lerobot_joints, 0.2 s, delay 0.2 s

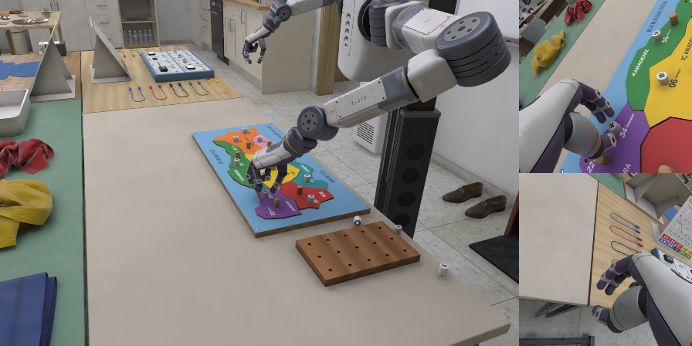R joints 69 108 -83 122 -106 40 -157, 399 -480 169, 0 0 -100, 100 0 0, 23, tips 15 28 124, 24 66 125, 6 66 125, -10 40 66, -21 40 59. L joints 78 100 -118 124 40 -19 39, 371 388 46, 6 -6 -100, -96 27 -7, 20, tips 15 -30 124, 24 -65 125, 6 -64 125, -10 -42 58, -22 -41 52. Torso joints 697. Base. Camera 406 1294 549, -2 -89 -46, -100 1 1
{"right_j1.pos": 68.7, "right_j2.pos": 107.9, "right_j3.pos": -83.3, "right_j4.pos": 122.2, "right_j5.pos": -105.8, "right_j6.pos": 40.0, "right_j7.pos": -157.3, "right_grip.pos": 24, "right_thumb_x.pos": 15.1, "right_thumb_y.pos": 28.0, "right_thumb_z.pos": 123.9, "right_index_x.pos": 24.3, "right_index_y.pos": 65.8, "right_index_z.pos": 124.8, "right_middle_x.pos": 6.4, "right_middle_y.pos": 65.7, "right_middle_z.pos": 124.9, "right_ring_x.pos": -10.2, "right_ring_y.pos": 40.1, "right_ring_z.pos": 66.1, "right_little_x.pos": -21.3, "right_little_y.pos": 39.6, "right_little_z.pos": 59.0, "left_j1.pos": 77.9, "left_j2.pos": 99.7, "left_j3.pos": -117.6, "left_j4.pos": 124.5, "left_j5.pos": 39.9, "left_j6.pos": -18.5, "left_j7.pos": 38.7, "left_grip.pos": 21, "left_thumb_x.pos": 15.1, "left_thumb_y.pos": -30.0, "left_thumb_z.pos": 123.7, "left_index_x.pos": 23.8, "left_index_y.pos": -65.2, "left_index_z.pos": 125.0, "left_middle_x.pos": 6.3, "left_middle_y.pos": -64.1, "left_middle_z.pos": 124.5, "left_ring_x.pos": -9.7, "left_ring_y.pos": -42.1, "left_ring_z.pos": 57.6, "left_little_x.pos": -21.9, "left_little_y.pos": -40.7, "left_little_z.pos": 52.0, "t1.pos": 697.2, "forward.pos": 0.0, "left.pos": 0.0, "turn_left.pos": 0.0}

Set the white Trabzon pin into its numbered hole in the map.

{"right_j1.pos": 68.7, "right_j2.pos": 107.9, "right_j3.pos": -83.3, "right_j4.pos": 122.2, "right_j5.pos": -105.8, "right_j6.pos": 40.0, "right_j7.pos": -157.3, "right_grip.pos": 24, "right_thumb_x.pos": 15.2, "right_thumb_y.pos": 27.5, "right_thumb_z.pos": 124.0, "right_index_x.pos": 24.4, "right_index_y.pos": 65.9, "right_index_z.pos": 124.8, "right_middle_x.pos": 6.3, "right_middle_y.pos": 66.5, "right_middle_z.pos": 124.9, "right_ring_x.pos": -10.3, "right_ring_y.pos": 40.0, "right_ring_z.pos": 66.1, "right_little_x.pos": -21.0, "right_little_y.pos": 39.6, "right_little_z.pos": 59.1, "left_j1.pos": 77.0, "left_j2.pos": 100.0, "left_j3.pos": -116.6, "left_j4.pos": 124.3, "left_j5.pos": 41.8, "left_j6.pos": -18.0, "left_j7.pos": 37.1, "left_grip.pos": 23, "left_thumb_x.pos": 15.1, "left_thumb_y.pos": -29.0, "left_thumb_z.pos": 124.9, "left_index_x.pos": 23.9, "left_index_y.pos": -65.6, "left_index_z.pos": 125.0, "left_middle_x.pos": 6.3, "left_middle_y.pos": -66.1, "left_middle_z.pos": 125.5, "left_ring_x.pos": -9.7, "left_ring_y.pos": -40.6, "left_ring_z.pos": 66.0, "left_little_x.pos": -20.8, "left_little_y.pos": -39.1, "left_little_z.pos": 59.6, "t1.pos": 697.3, "forward.pos": -0.1, "left.pos": 0.1, "turn_left.pos": 0.0}
